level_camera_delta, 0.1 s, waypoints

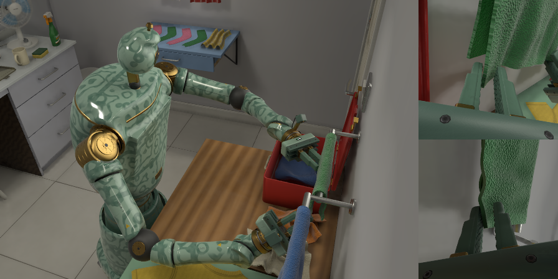R 220 764 651, 77 -63 5, -54 -62 56, 15. L 297 761 842, 41 0 -91, -91 0 -41, 16. Base. Camera 1026, -2 61 79, 100 4 0

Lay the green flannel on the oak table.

R500501500500500500500 L500500501501500501500 B500500500
